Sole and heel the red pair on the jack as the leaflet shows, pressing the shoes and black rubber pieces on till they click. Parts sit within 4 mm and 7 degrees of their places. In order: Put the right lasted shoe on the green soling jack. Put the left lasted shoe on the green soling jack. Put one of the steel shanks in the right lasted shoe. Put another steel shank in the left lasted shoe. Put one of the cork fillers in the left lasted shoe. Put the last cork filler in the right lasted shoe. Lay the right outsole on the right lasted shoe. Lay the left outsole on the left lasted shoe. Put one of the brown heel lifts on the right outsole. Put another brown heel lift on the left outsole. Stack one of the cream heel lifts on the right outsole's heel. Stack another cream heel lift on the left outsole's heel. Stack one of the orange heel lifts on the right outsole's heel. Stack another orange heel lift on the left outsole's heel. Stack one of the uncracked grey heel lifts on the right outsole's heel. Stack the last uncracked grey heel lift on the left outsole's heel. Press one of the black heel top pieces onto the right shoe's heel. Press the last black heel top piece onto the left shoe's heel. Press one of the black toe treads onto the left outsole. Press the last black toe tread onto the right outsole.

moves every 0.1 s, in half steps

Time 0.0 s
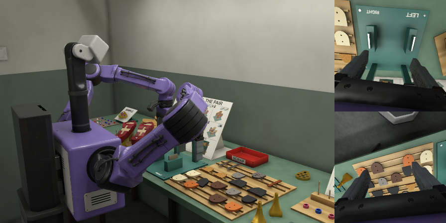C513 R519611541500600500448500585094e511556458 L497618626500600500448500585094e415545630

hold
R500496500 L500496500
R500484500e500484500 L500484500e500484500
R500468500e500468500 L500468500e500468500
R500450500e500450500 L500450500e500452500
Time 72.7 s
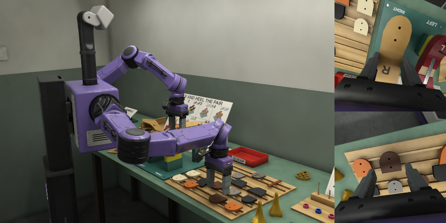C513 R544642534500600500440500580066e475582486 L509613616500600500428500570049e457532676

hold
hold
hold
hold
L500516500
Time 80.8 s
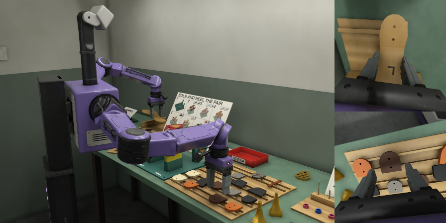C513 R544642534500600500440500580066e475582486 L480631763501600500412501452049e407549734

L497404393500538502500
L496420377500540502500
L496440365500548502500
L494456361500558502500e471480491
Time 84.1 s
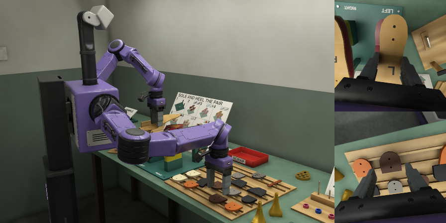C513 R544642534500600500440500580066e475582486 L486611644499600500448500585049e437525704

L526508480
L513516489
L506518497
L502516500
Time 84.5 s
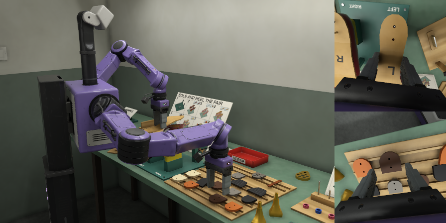C513 R544642534500600500440500580066e475582486 L490613641500600500448500585049e440526701

hold
L500504500500500500500
hold
hold
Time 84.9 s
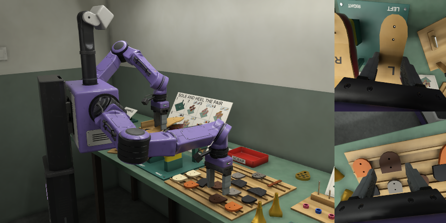C513 R544642534500600500440500580066e475582486 L490614641499600500448500586049e441526701

L500516500
L500532500
L500546500e520518498
L500548500e520520500
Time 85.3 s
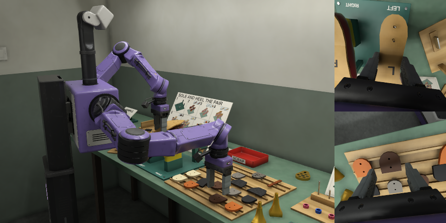C513 R544642534500600500440500580066e475582486 L490619641499600500448500586049e442527701

L500536500
hold
hold
hold
hold
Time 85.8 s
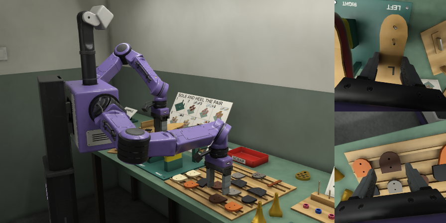C513 R543642534500600500440500580066e475582486 L489622641500600500448500585049e444529701

R502520500
R502538500
R500550500
R500548500
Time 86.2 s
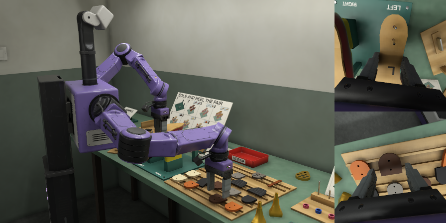C513 R544647534499600500440500580066e476581486 L489622641500600500448500585049e444529701

R500534500
R502520500
hold
hold
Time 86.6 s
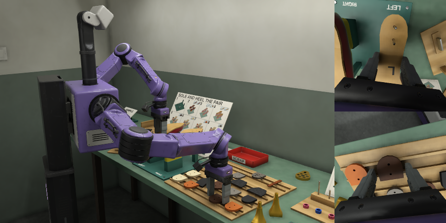C513 R544651534499600500440500580066e477580486 L489622641500600500448500585049e444529701

R500500500
R500500500500500498486 L500502500500500500519
hold
hold
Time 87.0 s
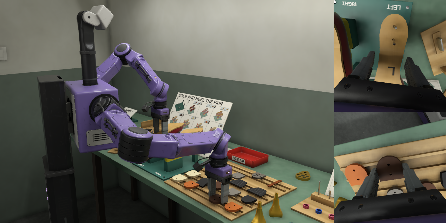C513 R544651534500600500440500580054e476581486 L489622641499600500448500585068e444529701

R500500500500500500496
R500496500 L500496500
R500474500 L500472500
R498444504 L498446504
R488414521 L488422527e452476526
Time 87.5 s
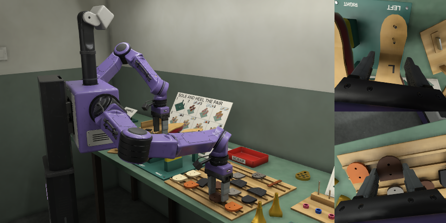C513 R544648534500600500440500580054e475581486 L490619641499600500448500586068e443528701

R474396542 L473418556e427478550
R458400571 L456436591e409492575
R446410594 L446462616e396506587
R437424607 L439482631e386524593
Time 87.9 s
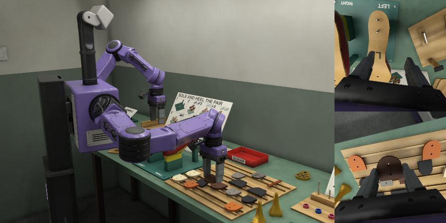C513 R539633543501600500440500580054e476580486 L484608652500600499448500585068e430525710

R432430613500498502500 L436492637e378536590
R430434614 L434494637e372550585
R430434616 L434494637e369562577
R430434616 L434496637e368574567
